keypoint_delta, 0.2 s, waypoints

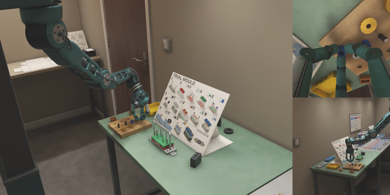R -73 683 1324, 0 100 0, -78 0 62, 12, tips 0 -14 152, 13 7 152, -12 7 152. Base. Camera 746, -3 39 92, 100 7 0

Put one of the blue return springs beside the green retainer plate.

R500498500491500508509500493t500508496i490495494m510495494
